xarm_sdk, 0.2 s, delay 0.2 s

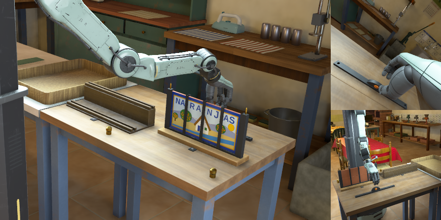R 765 -318 88, 5 -2 -100, 97 -22 5, 31, tips 20 31 148, 30 81 150, 8 81 150, -14 48 80. Base. Camera -867 -949 718, 83 44 -35, 49 -87 7
arm.set_servo_cartesian([764.7, -318.1, 88.1, 176.9, 0.2, 77.4])
arm.set_gripper_position(229)
arm.move_thumb(19.7, 30.9, 148.3)
arm.move_index(30.4, 80.8, 150.0)
arm.move_middle(8.1, 81.2, 149.8)
arm.move_ring(-13.6, 48.1, 79.5)
base.move(0.0, 0.0, 0.0)

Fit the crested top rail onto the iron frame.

arm.set_servo_cartesian([767.4, -316.8, 72.4, 176.2, 0.0, 77.4])
arm.set_gripper_position(227)
arm.move_thumb(19.9, 31.1, 148.3)
arm.move_middle(8.1, 80.9, 149.7)
arm.move_ring(-13.5, 48.3, 79.3)
